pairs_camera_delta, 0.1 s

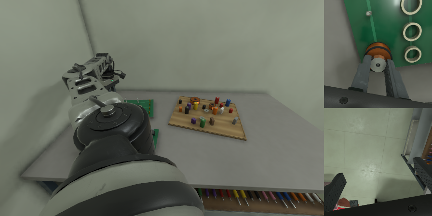R 358 126 -130, 0 83 55, -31 -52 79, 110. L -287 -63 735, 0 83 55, -34 52 -78, 23. Base. Head 72 33. Camera 408, 0 -84 -55

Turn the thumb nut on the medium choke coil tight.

R: position x=+0 y=+0 z=+0 rotation rx=+0.0 ry=+0.0 rz=+0.1 | L: position x=+2 y=+0 z=+0 rotation rx=-0.5 ry=+24.2 rz=+15.9 grip=-23 | base forward=+0 left=+0 turn_left=+0.0
